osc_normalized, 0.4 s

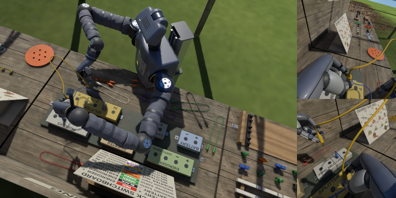R 462 47 189, 5 70 -72, 99 -13 -6, 2, tips 15 36 124, 16 59 125, 7 45 62, -10 43 56, -22 42 51. L 562 151 263, -23 -69 -69, -97 23 9, 3, tips 16 -34 124, 16 -59 126, 7 -45 63, -10 -43 56, -22 -42 50. Base. Camera 393 614 1081, -23 -37 -90, -93 36 9

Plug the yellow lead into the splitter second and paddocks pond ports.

[-0.025, 0.295, -0.054, -0.027, -0.028, -0.225, 0.99, 0.000, 0.000, 0.000, 0.000, 0.000, 0.000, 0.000, 0.000, 0.000, 0.000, 0.000, 0.000, 0.000, 0.000, 0.000, -0.022, 0.367, -0.459, 0.002, -0.075, 0.249, 0.99, 0.000, 0.000, 0.000, 0.000, 0.000, 0.000, 0.000, 0.000, 0.000, 0.000, 0.000, 0.000, 0.000, 0.000, 0.000, 0.000, 0.000, 0.000]
